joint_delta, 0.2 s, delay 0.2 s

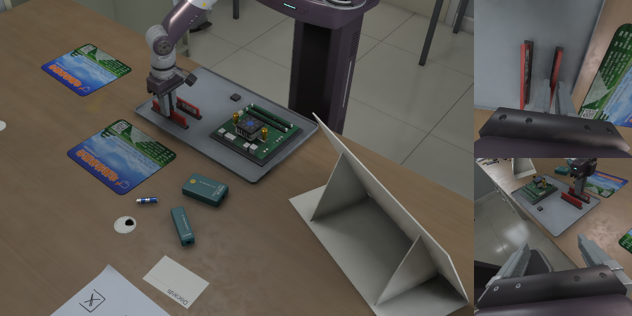R joints 57 22 43 120 67 51 -8, 275 -222 157, 40 70 -59, 88 -48 2, 94. L joints -22 71 14 45 0 50 -63, 564 -11 41, 0 0 -100, 100 8 0, 16. Torso joints 708. Base. Camera 1269 980 1002, -51 -51 -69, -71 70 0

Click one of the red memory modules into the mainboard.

L500508499495500497500500 B500500500
